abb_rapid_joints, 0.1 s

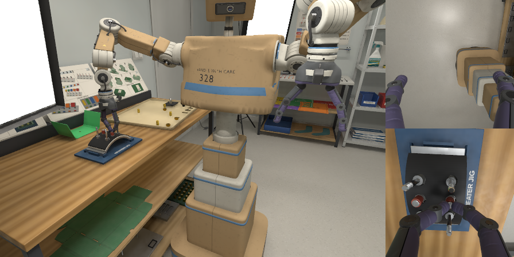R joints -38 122 16 118 -56 9 46, 303 -449 106, 0 -1 -100, 0 100 -1, 2, tips 0 -8 146, 0 10 147. L joints 144 35 -134 100 -75 39 -126, 388 332 285, 0 0 -100, 0 -100 0, 126, tips 0 75 146, 0 -74 147. Torso joints 499. Base. Camera 983 300 485, -83 -41 -38, -44 90 -2
T_ROB_R: MoveAbsJ [-37.8,121.6,16.3,117.9,-55.6,9.2,46.1], vmax, fine, tool0;
T_ROB_R: g_MoveTo 1.6;
T_ROB_R: Set_thumb [0.0,-8.2,146.4];
T_ROB_R: Set_index [0.0,10.0,147.3];
T_ROB_L: MoveAbsJ [143.8,34.8,-133.6,100.1,-74.8,38.8,-125.9], vmax, fine, tool0;
T_ROB_L: g_MoveTo 126.1;
T_ROB_L: Set_thumb [0.0,74.6,146.0];
T_ROB_L: Set_index [0.0,-74.0,146.6];
Set_torso [498.9];
Set_base [0.0,0.0,0.0];

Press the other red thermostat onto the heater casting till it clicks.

T_ROB_R: MoveAbsJ [-37.9,121.6,16.3,117.8,-55.5,9.2,46.1], vmax, fine, tool0;
T_ROB_R: g_MoveTo 0.0;
T_ROB_R: Set_thumb [0.0,-4.6,144.1];
T_ROB_R: Set_index [0.0,-0.1,143.1];
